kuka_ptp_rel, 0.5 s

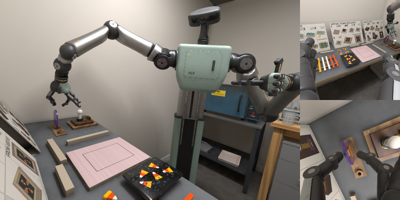R joints -34 121 -18 78 -56 17 -33, 320 -781 146, -24 -33 -91, -60 79 -13, 25, tips 0 -22 145, 23 101 131, 0 21 146, -23 103 129. L joints -5 32 28 143 -66 13 153, 424 137 346, 47 -88 -7, -88 -47 -5, 126, tips 0 76 145, 23 -74 147, 0 -74 147, -23 -74 147. Torso joints 822. Base. Camera 1000 -162 338, -98 -14 -17, -16 98 8

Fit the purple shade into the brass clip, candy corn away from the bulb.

R: PTP_REL {A1 -7.01, A2 3.27, A3 0.78, A4 -1.85, A5 3.46, A6 1.63, A7 -11.65}
R: GRIP(26.0)
L: PTP_REL {A1 -0.07, A2 -0.02, A3 0.10, A4 0.12, A5 0.00, A6 0.03, A7 0.05}
